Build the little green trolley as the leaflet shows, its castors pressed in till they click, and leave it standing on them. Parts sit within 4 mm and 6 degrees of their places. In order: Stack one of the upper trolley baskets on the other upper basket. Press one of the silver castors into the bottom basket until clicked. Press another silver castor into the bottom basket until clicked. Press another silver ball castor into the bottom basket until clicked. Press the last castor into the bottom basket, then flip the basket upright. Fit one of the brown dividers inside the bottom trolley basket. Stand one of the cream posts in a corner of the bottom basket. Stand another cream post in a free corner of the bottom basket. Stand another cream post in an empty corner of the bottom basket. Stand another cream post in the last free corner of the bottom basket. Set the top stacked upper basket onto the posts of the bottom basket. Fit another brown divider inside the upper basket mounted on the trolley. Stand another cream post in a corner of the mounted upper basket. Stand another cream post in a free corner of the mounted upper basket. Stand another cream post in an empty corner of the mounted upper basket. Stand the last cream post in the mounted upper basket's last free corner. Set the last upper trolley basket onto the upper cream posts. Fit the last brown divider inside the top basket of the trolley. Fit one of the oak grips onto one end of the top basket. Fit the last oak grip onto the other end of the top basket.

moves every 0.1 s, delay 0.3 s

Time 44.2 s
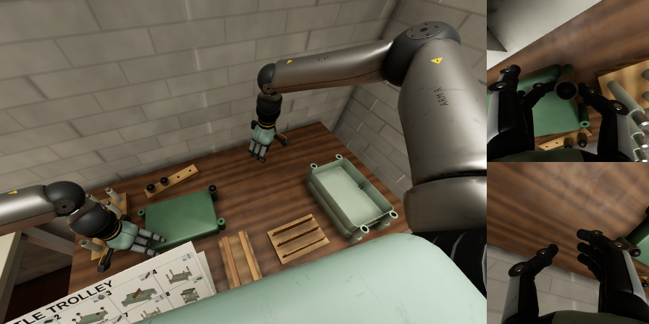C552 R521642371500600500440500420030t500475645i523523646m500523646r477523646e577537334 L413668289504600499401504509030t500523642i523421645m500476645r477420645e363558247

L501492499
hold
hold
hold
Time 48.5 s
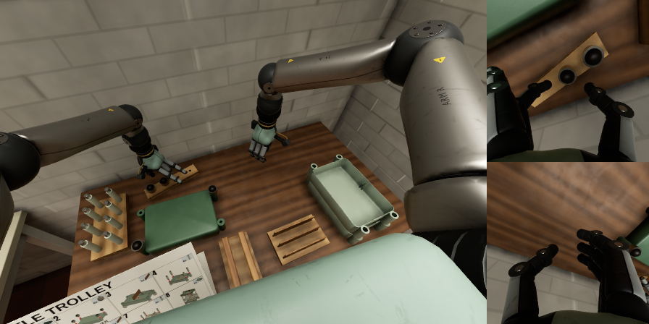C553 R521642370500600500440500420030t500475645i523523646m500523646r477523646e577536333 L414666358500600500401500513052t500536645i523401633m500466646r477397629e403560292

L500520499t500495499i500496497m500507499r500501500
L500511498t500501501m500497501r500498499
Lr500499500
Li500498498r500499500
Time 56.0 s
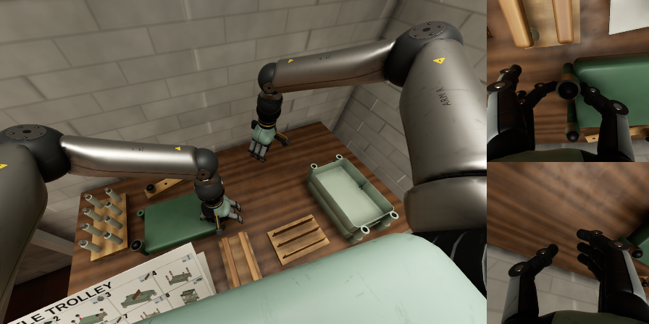C553 R521642370500600500440500420030t500475645i523523646m500523646r477523646e577537333 L481667311503600500401503483031t500525644i523422645m500477645r477422645e415562297

Lt500501500
Lt500503500i500498499m500498500r500498499
Lt500508501i500491495m500493500r500491496
L499498498t500508501i500484491m500491500r500484491
L499487499i500483490
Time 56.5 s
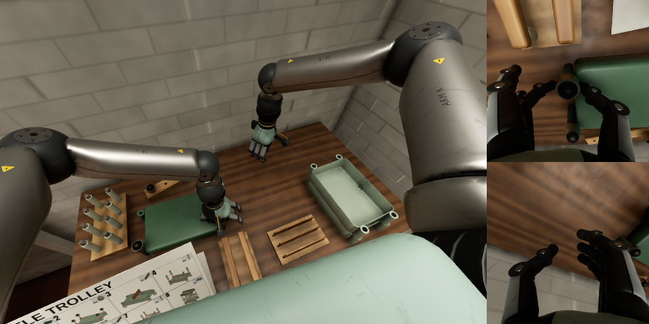C552 R521642370500600500440500420030t500475645i523523646m500523646r477523646e577537333 L481669312502600500401502483036t500528644i523422645m500474646r477422645e415563297

L500473499t500503500i500485490m500497500r500488492
L500460499i500490493r500491494
L500452498r500493494e495466500
L500448499i500497498r500495496e499453499
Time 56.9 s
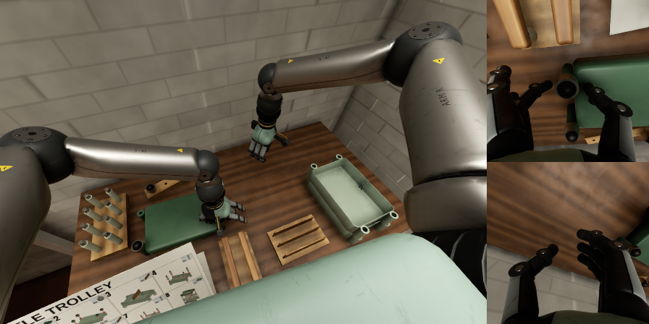C552 R521642370500600500440500420030t500475645i523523646m500523646r477523646e577537333 L481665311502600500401502483051t500535645i523406636m500466646r477408637e414559297

L500452499i500498498e500455497
L500460499r500496497e500462495
L500472499r500498498e502469495
L500486499e501482497
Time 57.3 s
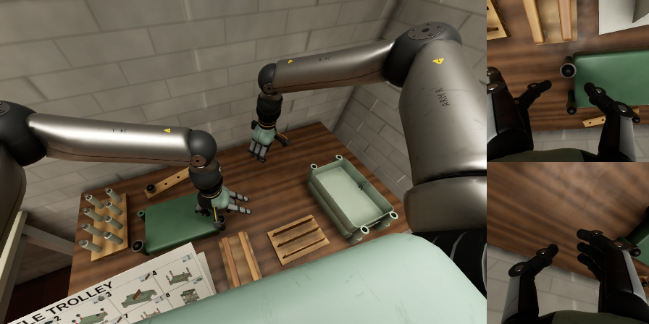C552 R521642370500600500440500420030t500475645i523523646m500523646r477523646e577537333 L481645312502600501401502483052t500536645i523399631m500466646r477400631e413542297

L499495499
Lr500498498
hold
hold
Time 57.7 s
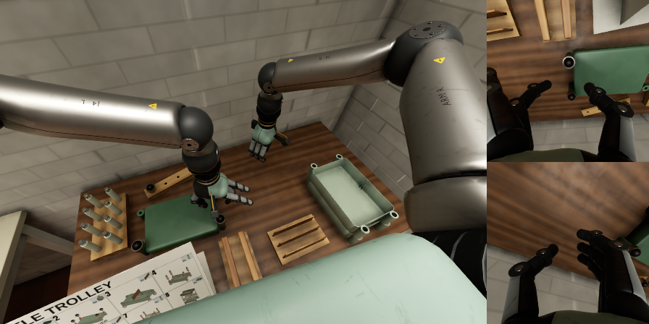C552 R521642370500600500440500420030t500475645i523523646m500523646r477523646e577537333 L481634312502600501401502483052t500536645i523397629m500466646r477399631e413532295

hold
B500501504
B500506516
B501512532
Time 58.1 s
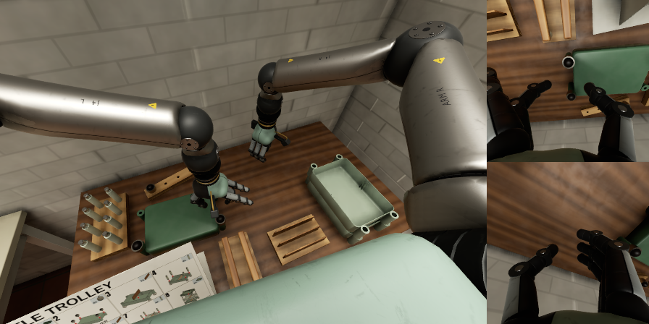C552 R521642370500600500440500420030t500475645i523523646m500523646r477523646e577537333 L481634312502600500401502483052t500536645i523397629m500466646r477399631e414532295

B501517546
B501521558
B501524566
B501524566
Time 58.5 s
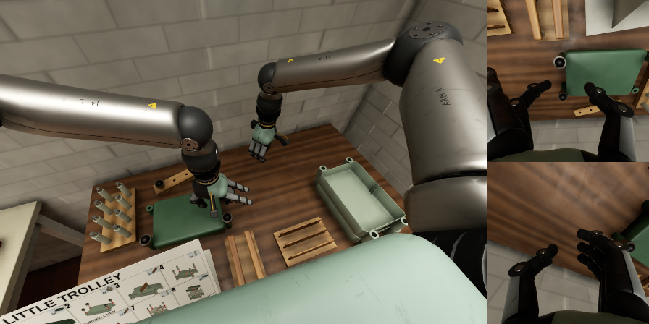C553 R520642370499600500440500420030t500475645i523523646m500523646r477523646e575537333 L480634311502600500401502483052t500536645i523397629m500466646r477399631e412532295

B501523565
B501520556
B501517546
B500511532
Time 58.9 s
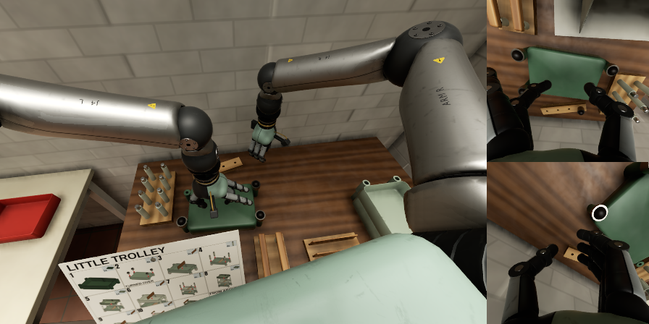C552 R521642370500600500440500420030t500475645i523523646m500523646r477523646e581536332 L481634311502600500401502483052t500536645i523397629m500466646r477399631e417532297

B500505516
hold
hold
hold
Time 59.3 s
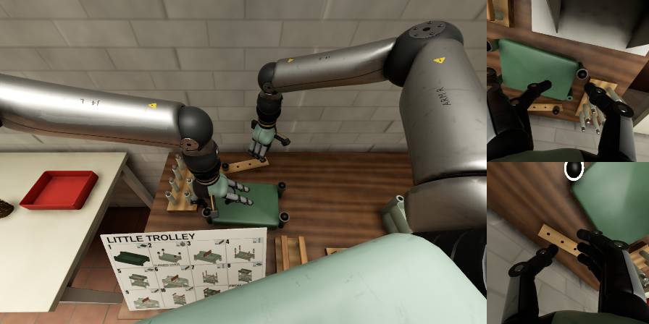C552 R521642370500600500440500420030t500475645i523523646m500523646r477523646e578537334 L481634312503600500401503483052t500536645i523397629m500466646r477399631e415532295

hold
hold
hold
hold
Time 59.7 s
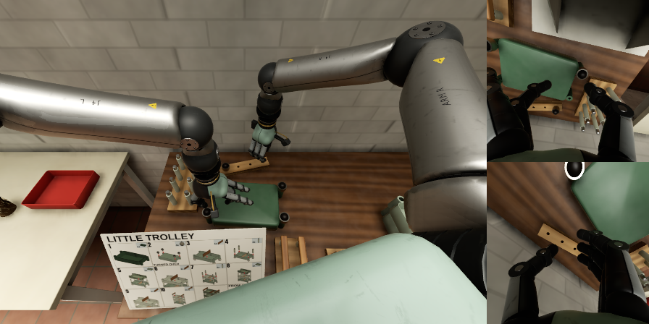C553 R520642370500600500440500420030t500475645i523523646m500523646r477523646e576537333 L480634312502600500401502483052t500536645i523397629m500466646r477399631e413532295

hold
hold
Rt500496502i500507502m500505502r500507502
Rt500482505i500529504m500519504r500529504
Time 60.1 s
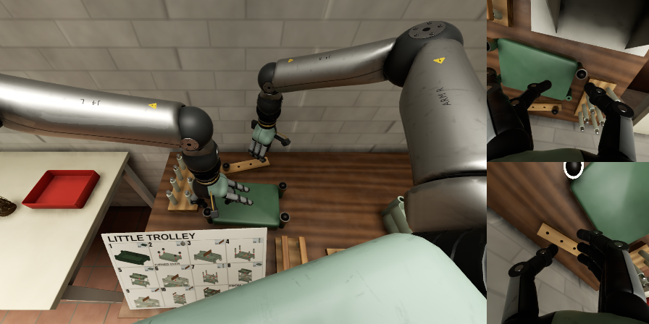C552 R521642370500600500440500420030t500475645i523523646m500523646r477523646e577537333 L481634312502600500401502483052t500536645i523397629m500466646r477399631e414532295

Rt500466504i500557496m500536503r500557496
Rt500459500i500564485m500543499r500564485
Rt500465496i500550480m500533496r500550480
Rt500477495
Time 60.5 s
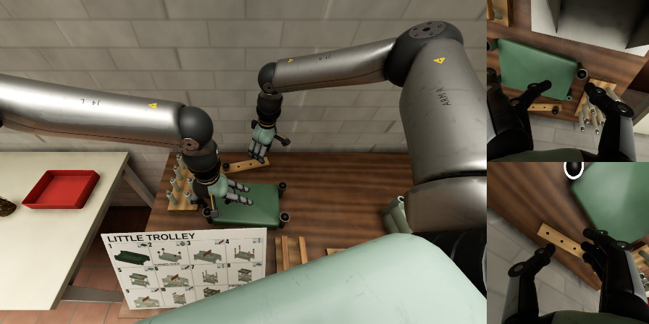C552 R521642370500600500440500420063t500460649i523551651m500541651r477551651e577537333 L481634312502600500401502483052t500536645i523397629m500466646r477399631e414532295

Ri500512491r500512491
hold
Rt500498499m500500499
R493503500500501500500t500503500m500496500
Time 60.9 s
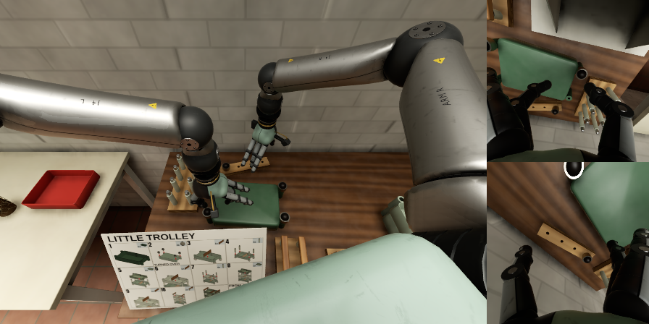C552 R521642370500600500440500420126t500427646i523601631m500573647r477601631e577537333 L481634312502600500401502483052t500536645i523397629m500466646r477399631e414532295

R485508502500503500500t500507500m500493500
R476514504500505500500t500509500m500491500
R469517506500506500500t500510499m500490499
R465520507500507500500t500509499m500490499
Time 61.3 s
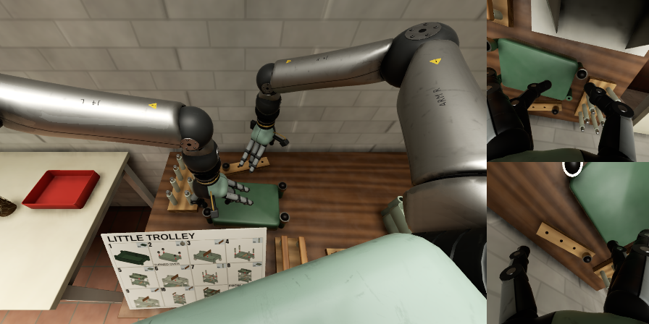C552 R516645371500600500438500422119t500431646i523602629m500567647r477602629e573538334 L480634312502600500401502483052t500536645i523397629m500466646r477399631e413532295

R463522507501507500500t500507500m500490500
R461523507501507500500t500506500m500490500
R462523507500507500500t500506500m500489500
R463522507500507500500t500507499m500489500
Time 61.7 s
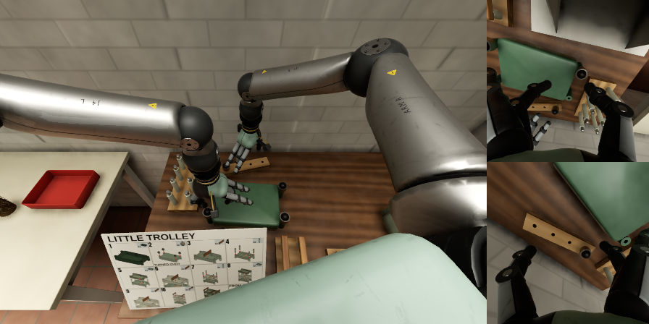C552 R503653374500600500431500428098t500440645i523602629m500556646r477602629e558546337 L481634312502600500401502483052t500536645i523397629m500466646r477399631e414532295

R465521506501507500500t500508499m500489500
R471517505501506500500t500508499m500488500
R479512504500504500500t500508500m500495500
R488506502500502501500t500509500m500495500
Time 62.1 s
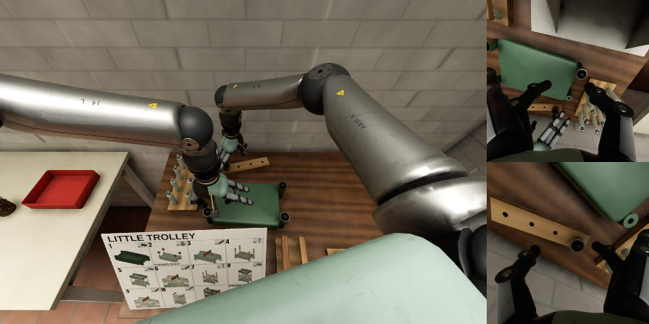C552 R485664378500600500423500436075t500448645i523602629m500541647r477602629e538556335 L481634312502600500401502483052t500536645i523397629m500466646r477399631e414532295

R496502500501501501500t500509500m500497500
Rt500509500m500497500
Rt500505500
Rt500505500
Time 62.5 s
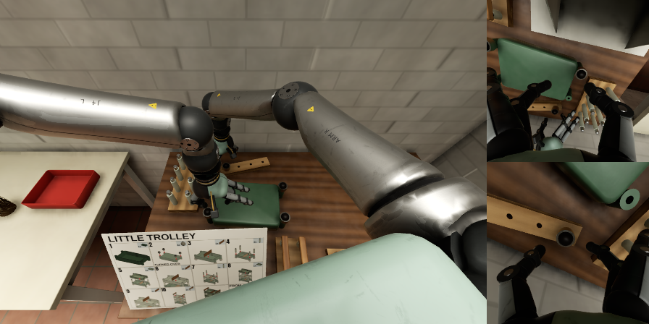C552 R481667379500600500421500439060t500458645i523602629m500535647r477602629e529561332 L481634312502600500401502483052t500536645i523397629m500466646r477399631e414532295

Rt500502500m500495500
R502506499t500501500m500499500
R503517500t500503500m500498500
R503522500500500499500t500508499m500489498
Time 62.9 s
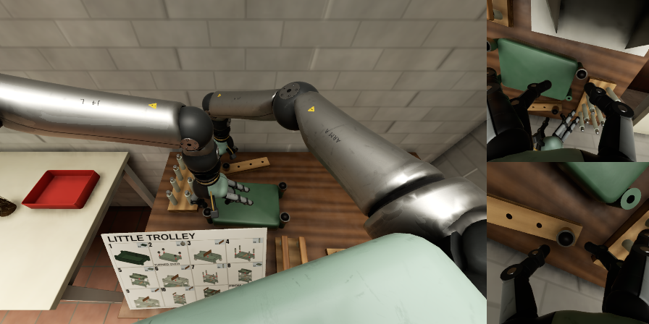C552 R481667379500600500421500439054t500462645i523602629m500534647r477602629e529561332 L481634312502600500401502483052t500536645i523397629m500466646r477399631e414532295

R502519499t500521495i500497502m500469490r500497503
R501512498t500501500i500500499m500502500r500500499
Ri500501499m500512502r500501499
Rm500513503r500502498
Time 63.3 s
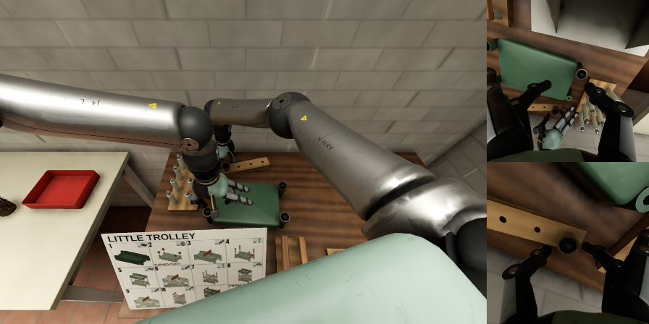C552 R481676379500600500421500439033t500471644i523600631m500521644r477601631e526568330 L481634312502600500401502483052t500536645i523397629m500466646r477399631e414532295

Rt500497501m500506501
R500499499m500501500
hold
Rt500503500m500497500
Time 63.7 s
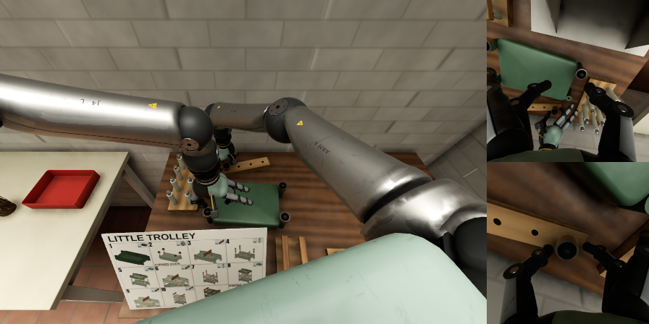C552 R482677380500600500421500439049t500466645i523603629m500533647r477602629e525569329 L481634312502600500401502483052t500536645i523397629m500466646r477399631e414532295

R501499498t500505500m500495500
R502500498t500505500m500495500
Rt500505500m500495500
Rt500505500m500495500
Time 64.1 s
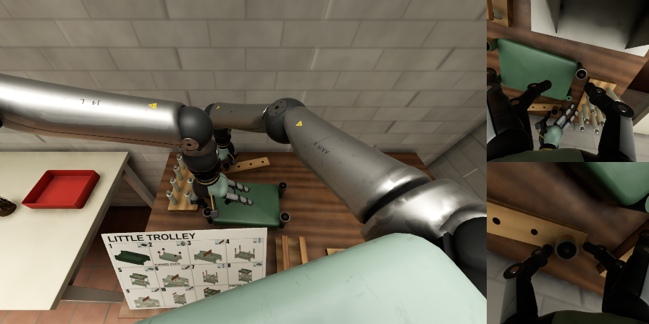C552 R481677380500600500421500439043t500468645i523603629m500530647r477602629e525569329 L481634312502600500401502483052t500536645i523397629m500466646r477399631e414532295

Rt500505500m500495500
Rt500505500m500495500
Rt500511497i500498501m500483495r500499501
Rt500528488i500495504m500459479r500495505
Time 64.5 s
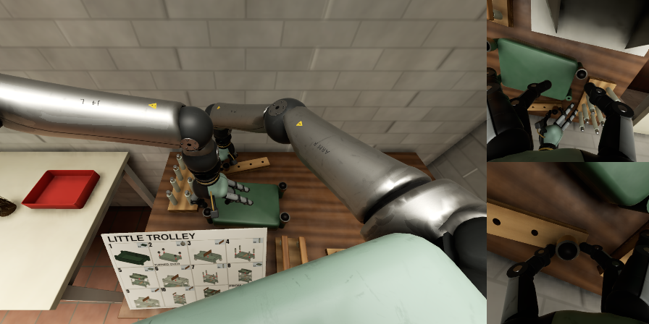C552 R482677380500600500421500439035t500473645i523603629m500525647r477602629e525569329 L481634312502600500401502483052t500536645i523397629m500466646r477399631e414532295

Rt500541476i500494505m500444458r500494505
Rt500542474i500494505m500444455r500494505
Rt500542474i500494505m500443454r500494505
R500495498t500541476i500493505m500442454r500494505 L500497499
R500484498i500493504r500493505 L500488499
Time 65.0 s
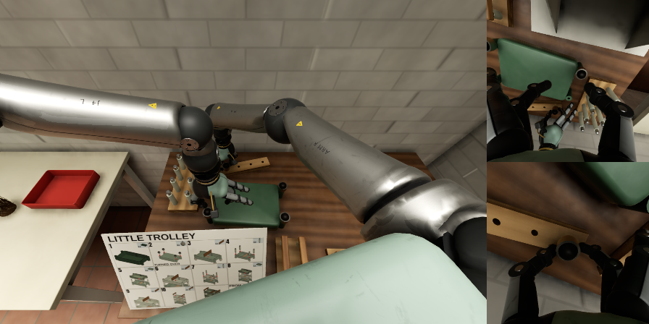C552 R482677380500600500421500439030t500476644i523597634m500524646r477597634e525569329 L481634312502600500401502483052t500536645i523397629m500466646r477399631e414532295

R501472498i500493504 L500478499
R501461499i500493504e510471507 L500469498
R501454498i500493504r500497502 L501463498e499468489
R501453498500500500500i500493504r500497502 L501462498e502463487
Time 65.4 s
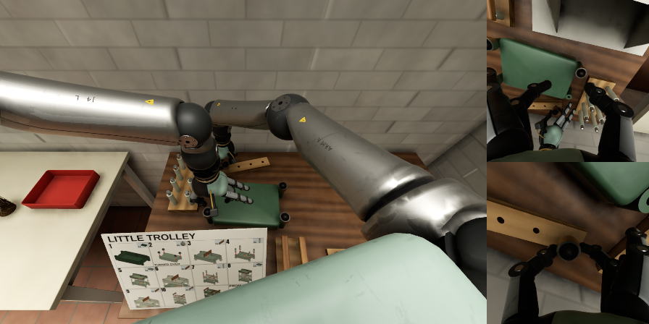C553 R481671379500600500421500439030t500477644i523588640m500524646r477590640e528564331 L481630312502600500401502483052t500536645i523397629m500466646r477399631e413530294

R501458498i500493503 L501466499e500473489
R501468498 L500474499e498485492
R500477499 L499481500
R500488499
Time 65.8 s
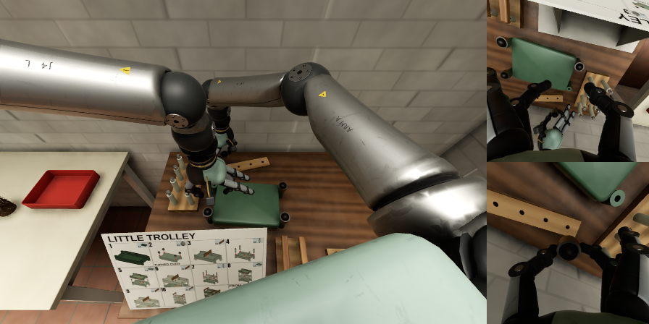C552 R481652380500600501421500439030t500477644i523580644m500524646r477587642e533550334 L481614312502600501401502483052t500536645i523397629m500466646r477399631e413516289

L500497499
hold
hold
hold
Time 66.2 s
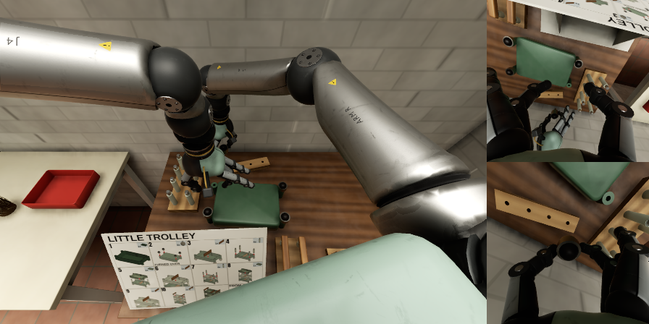C552 R481646379500600500421500439030t500477644i523577645m500524646r477586642e535546334 L481609312502600500401502483052t500536645i523397629m500466646r477399631e413514287

hold
R500499498
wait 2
R500499499
B497505496
B490516487
B482530477
B476540470
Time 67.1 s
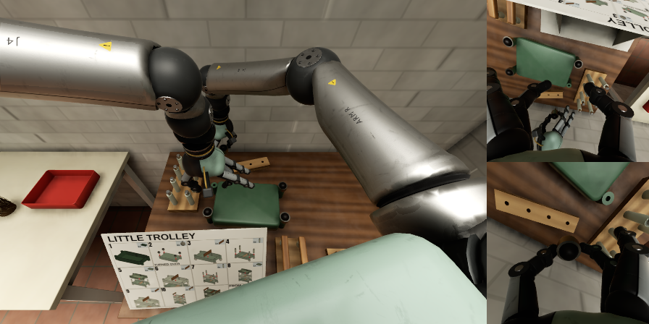C553 R481646379500600500421500439030t500477644i523577645m500524646r477586642e534546333 L480609311502600500401502483052t500536645i523397629m500466646r477399631e412513287

B474543467
B477538470
B482529477
B491516487
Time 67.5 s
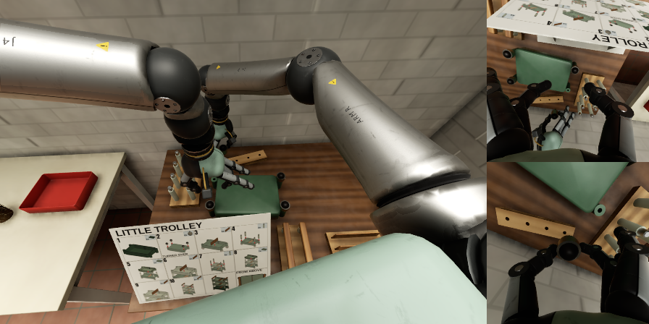C552 R481645379500600500421500439030t500477644i523577645m500524646r477586642e534546334 L480609311502600501401502483052t500536645i523397629m500466646r477399631e412513288

hold
hold
hold
hold
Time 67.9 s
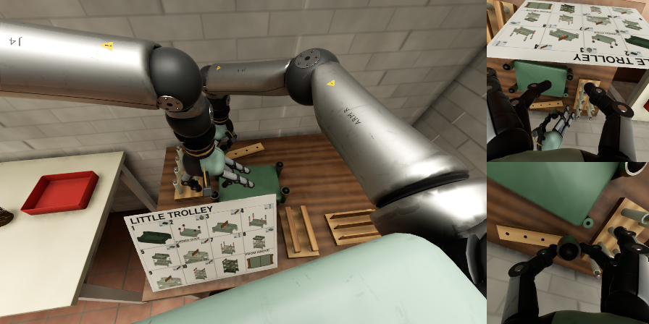C552 R482646380500600500421501439030t500477644i523577645m500524646r477586642e535547335 L481609313502600501401502483052t500536645i523397629m500466646r477399631e414514289

hold
hold
hold
hold
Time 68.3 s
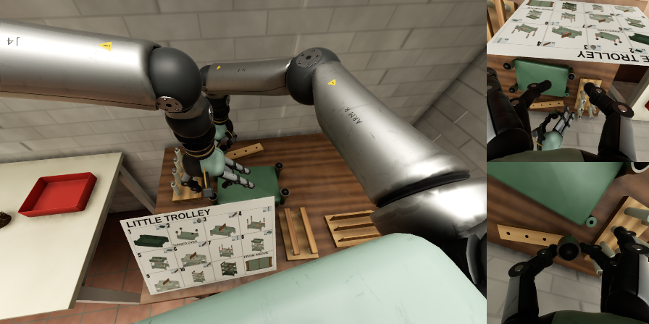C552 R481646379500600500421500439030t500477644i523577645m500524646r477586642e534546334 L480609311502600500401502483052t500536645i523397629m500466646r477399631e413513287

R501500499
hold
R500492498500502500500
R500483498500505500500
